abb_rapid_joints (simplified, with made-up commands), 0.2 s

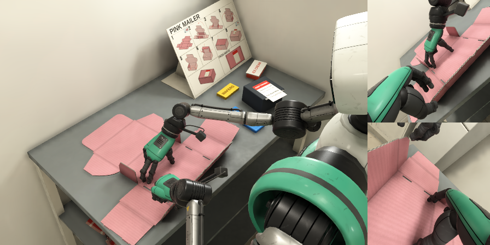R joints 43 4 -38 53 62 -67 -70, 530 27 14, 7 4 -100, 5 100 4, 96, tips 18 -14 121, 23 98 126, 6 106 126, -10 40 66, -21 39 59. L joints 2 48 -31 134 16 -67 41, 374 135 97, 8 -5 -100, -97 23 -9, 28, tips 15 -26 124, 24 -68 126, 6 -68 125, -10 -40 66, -21 -39 59. Torso joints 379. Base. Camera -65 615 983, 47 -57 -67, -77 -64 0
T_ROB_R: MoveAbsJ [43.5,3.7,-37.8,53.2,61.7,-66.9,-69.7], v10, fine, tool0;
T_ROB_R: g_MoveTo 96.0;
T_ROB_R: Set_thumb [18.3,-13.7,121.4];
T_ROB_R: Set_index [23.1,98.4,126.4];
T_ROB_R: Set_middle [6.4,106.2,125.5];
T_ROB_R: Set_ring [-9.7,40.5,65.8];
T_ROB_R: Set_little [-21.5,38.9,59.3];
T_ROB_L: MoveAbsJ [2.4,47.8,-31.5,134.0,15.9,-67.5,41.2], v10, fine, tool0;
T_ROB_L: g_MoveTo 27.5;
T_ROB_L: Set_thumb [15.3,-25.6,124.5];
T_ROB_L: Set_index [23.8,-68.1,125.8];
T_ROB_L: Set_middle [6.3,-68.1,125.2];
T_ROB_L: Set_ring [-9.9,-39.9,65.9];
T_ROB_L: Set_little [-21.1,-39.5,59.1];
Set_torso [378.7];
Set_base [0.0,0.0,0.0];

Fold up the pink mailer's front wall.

T_ROB_R: MoveAbsJ [43.6,3.1,-38.3,50.5,61.3,-66.5,-70.9], v60, fine, tool0;
T_ROB_R: g_MoveTo 86.1;
T_ROB_R: Set_thumb [18.2,-8.4,123.0];
T_ROB_R: Set_index [23.6,95.0,126.4];
T_ROB_R: Set_middle [7.0,105.1,126.0];
T_ROB_R: Set_ring [-9.8,40.9,66.0];
T_ROB_R: Set_little [-21.3,38.9,59.1];
T_ROB_L: MoveAbsJ [5.9,49.6,-29.5,131.5,25.9,-71.8,37.7], v150, fine, tool0;
T_ROB_L: g_MoveTo 27.4;
T_ROB_L: Set_thumb [15.5,-25.6,124.3];
T_ROB_L: Set_ring [-10.0,-39.9,65.8];
T_ROB_L: Set_little [-20.8,-39.5,59.1];
Set_base [0.3,0.0,0.0];
